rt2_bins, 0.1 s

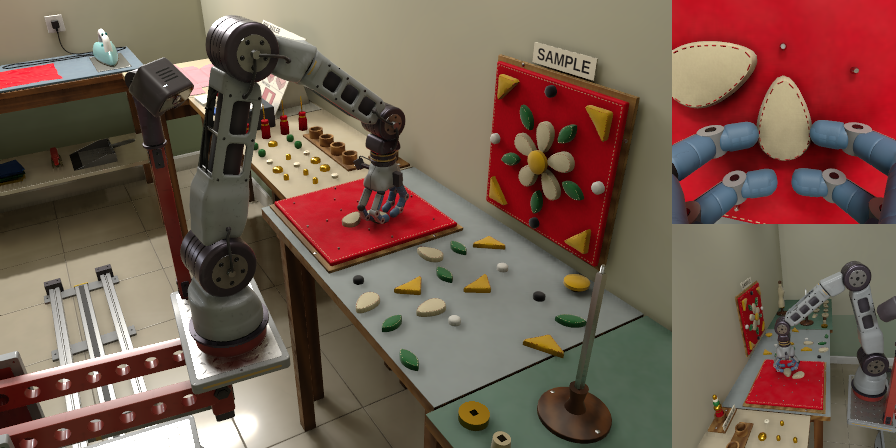R 735 86 28, 0 0 -100, 91 42 0, 35, tips 18 -25 131, 18 26 132, -18 13 127, -18 -13 127. Base. Camera 206 -1093 756, 28 82 -50, 93 -35 -5

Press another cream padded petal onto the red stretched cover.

0 130 123 134 128 128 130 176 128 128 128 128 129 127 128 132 129 128 124 129 128 128 128
